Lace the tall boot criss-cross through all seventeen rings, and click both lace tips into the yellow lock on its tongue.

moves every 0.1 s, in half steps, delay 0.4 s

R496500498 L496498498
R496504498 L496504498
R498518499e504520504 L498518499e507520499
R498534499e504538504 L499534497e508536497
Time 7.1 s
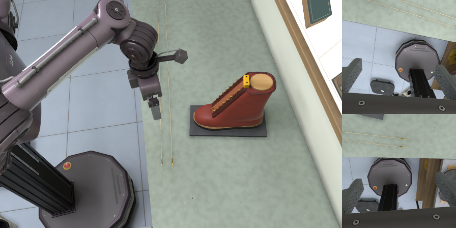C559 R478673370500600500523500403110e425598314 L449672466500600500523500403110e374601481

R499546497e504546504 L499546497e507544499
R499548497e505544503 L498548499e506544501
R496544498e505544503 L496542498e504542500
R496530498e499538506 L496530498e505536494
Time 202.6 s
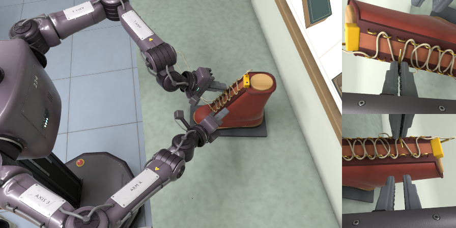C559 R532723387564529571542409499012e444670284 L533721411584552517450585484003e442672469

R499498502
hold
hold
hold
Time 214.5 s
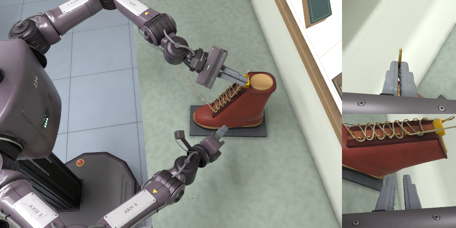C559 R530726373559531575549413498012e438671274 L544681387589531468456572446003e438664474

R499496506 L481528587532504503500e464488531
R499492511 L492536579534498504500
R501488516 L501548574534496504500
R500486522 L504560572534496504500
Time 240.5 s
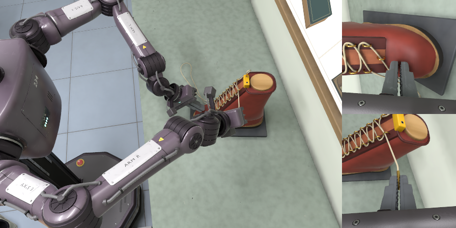C559 R540704374552564556582444488003e443649289 L515754410571570495430571504003e435676479

R496490482497498496500
R494492481497498496500
R496492482496498496500
R496490482494496495500
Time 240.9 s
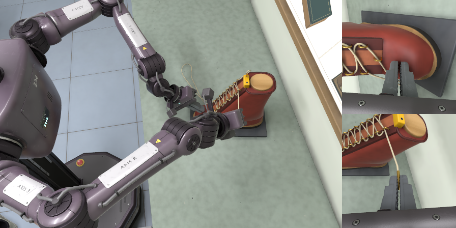C559 R540702371553564555581441491003e442647287 L515755410571570495430571504003e435676479

R494490481494496495500
R494490481494498495500
R494490481496498496500
R496490482496498496500
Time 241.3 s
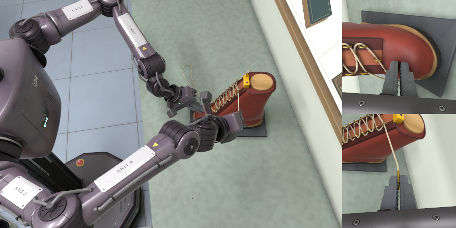C559 R539701368554564554579439494003e440647285 L515755410571570495430571504003e435676479

R496490482494496495500
R493490483494496495500
R493490483494496495500
R494488481494496495500
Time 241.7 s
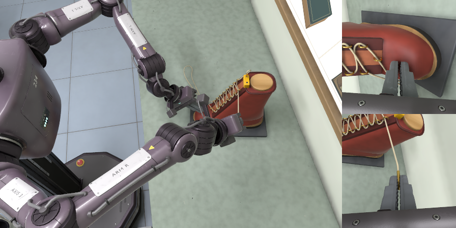C559 R538699364555565553577436499003e438645283 L515755410571570495430571504003e435676479

R493488479495496493500
R493488479493496492500
R493488479493496492500e489488495
R491488478493496492500
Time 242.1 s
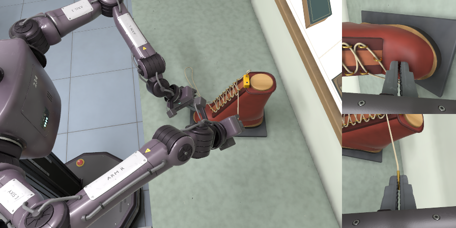C559 R538697360556565551574433504003e436644281 L515755410571570495430571504003e435676479

R492488476494496490500
R491486473492496489500
R490486475492494489500
R491484473493494487500
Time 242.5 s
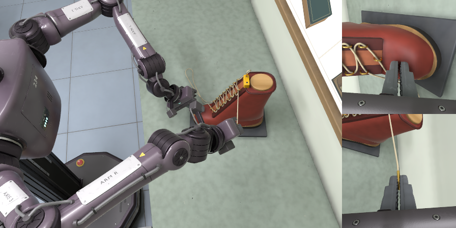C559 R537695357558564550570429510003e433642278 L515755410571570495430571504003e435676479

R489484472493496487500
R488484471493496487500
R488484471494494486500
R486482470494494486500
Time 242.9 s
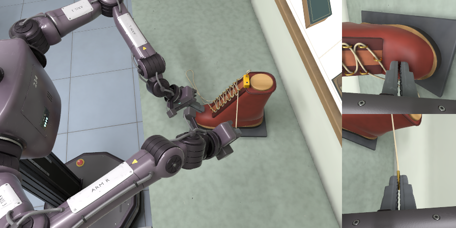C559 R535692351562562549563424517003e430641275 L515755410571570495430571504003e435676479

R485480468495496484500
R486482466496496482500e477524470
R485480463496496482500e475526470
R483478462496496482500
